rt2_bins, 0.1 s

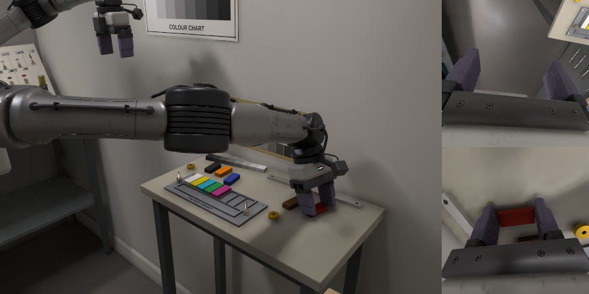R 552 -609 24, -9 -34 -94, -97 24 0, 53. L 449 -11 331, 0 0 -100, 0 -100 0, 94. Base. Camera -92 -922 464, 67 63 -39, 68 -73 -3

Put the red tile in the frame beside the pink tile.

0 128 128 128 128 128 128 148 128 128 128 128 128 128 0 128 128 128
